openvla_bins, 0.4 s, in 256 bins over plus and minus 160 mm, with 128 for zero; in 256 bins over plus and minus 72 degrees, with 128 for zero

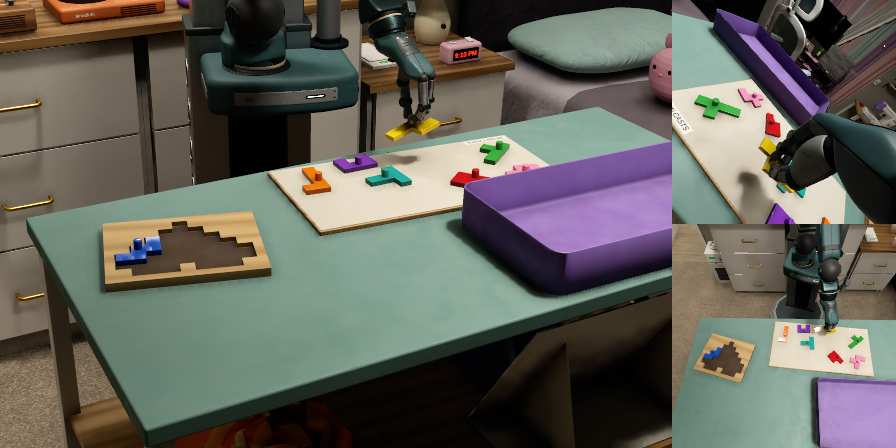R 130 -188 1731, -2 87 49, 57 41 -71, 5, tips 16 35 124, 24 55 125, 7 56 125. Camera 712, 1 -89 -45

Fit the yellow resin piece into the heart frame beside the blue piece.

70 137 106 154 203 142 0 128 130 127 128 127 128 128 128 128
